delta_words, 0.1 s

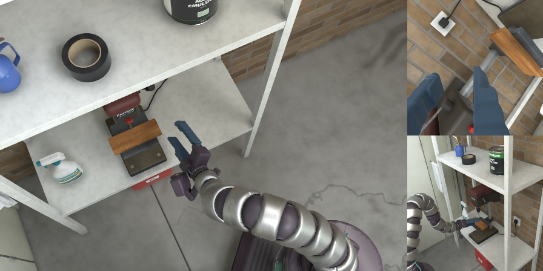R -95 1512 532, -49 41 77, -36 71 -61, 55. Camera 2319, 1 94 34, 100 -1 0

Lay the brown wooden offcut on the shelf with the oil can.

R down 14 away 4 tipaway 9 ccw 2 tipright 3
